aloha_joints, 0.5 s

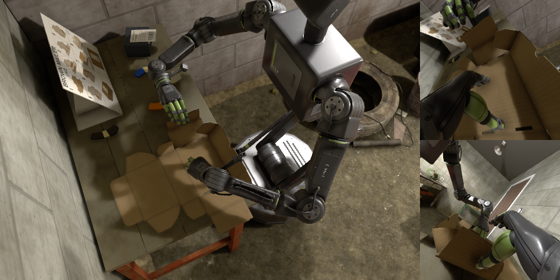R joints 37 44 -41 90 135 -63 -82, 441 -92 926, -1 73 -69, -1 69 73, 94, tips 15 -11 123, 21 96 127, 4 100 125, -12 100 122, -28 100 105. L joints 38 35 -44 98 76 -72 -33, 444 97 816, -6 -5 -100, -26 96 -3, 96, tips 15 11 122, 21 -105 125, 4 -106 125, -12 -107 121, -28 -103 103. Torso joints 397. Base. Camera 613 589 1995, -18 -45 -87, -91 41 -2
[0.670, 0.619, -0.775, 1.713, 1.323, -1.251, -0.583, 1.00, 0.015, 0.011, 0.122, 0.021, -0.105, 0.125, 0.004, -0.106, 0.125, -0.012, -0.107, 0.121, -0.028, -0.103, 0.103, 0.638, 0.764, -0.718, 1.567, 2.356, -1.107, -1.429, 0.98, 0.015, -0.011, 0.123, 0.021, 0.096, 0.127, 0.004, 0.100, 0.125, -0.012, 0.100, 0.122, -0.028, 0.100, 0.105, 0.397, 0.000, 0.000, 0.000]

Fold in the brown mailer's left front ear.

[0.666, 0.615, -0.789, 1.694, 1.317, -1.262, -0.585, 0.90, 0.016, 0.008, 0.123, 0.021, -0.105, 0.124, 0.004, -0.099, 0.127, -0.012, -0.107, 0.121, -0.028, -0.104, 0.102, 0.937, 0.841, -0.892, 1.731, 2.101, -1.066, -1.011, 0.77, 0.015, 0.002, 0.125, 0.021, 0.092, 0.126, 0.004, 0.092, 0.125, -0.012, 0.092, 0.122, -0.028, 0.092, 0.109, 0.395, 0.000, 0.000, -0.001]
